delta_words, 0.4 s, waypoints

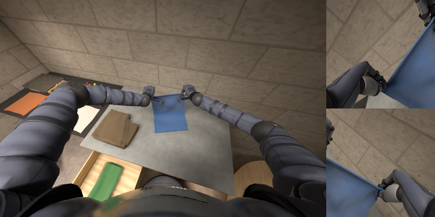R 152 579 579, -9 90 43, -11 -44 89, 0, tips 17 42 125, 22 53 126, 5 50 125, -13 47 122, -28 48 109. L -82 591 578, -5 90 43, -18 42 -89, 0, tips 16 -38 125, 21 -51 126, 3 -50 125, -13 -47 121, -28 -49 109. Base. Head 0 53. Camera 1627, 0 80 61, 100 0 0

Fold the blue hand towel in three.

R right 4 down 8 near 11 ccw 3t503537481i497478490m500491495l500500500 L right 4 down 9 near 24 tipaway 1 ccw 3 tipright 1t504463481i498523489m501510494r501500500l500500500 B500500500 E500500
